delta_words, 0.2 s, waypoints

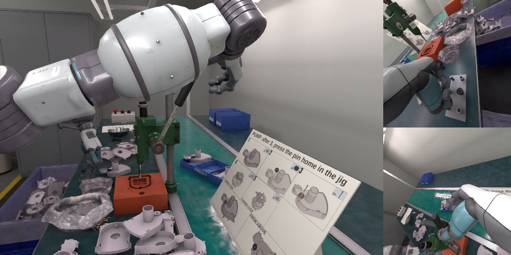R 30 29 713, -64 42 64, 77 35 54, 72, tips 22 12 153, 30 104 155, 6 105 155. L -442 435 1044, 0 100 -1, -71 0 70, 5, tips 24 -40 133, 27 -76 135, 8 -54 93. Base. Camera 1231, 0 23 97, 100 -1 0

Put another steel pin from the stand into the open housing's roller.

R right 0 open 1t500500500i500500500m500500500 L right 0 close 5t500496500i500504500m499500499
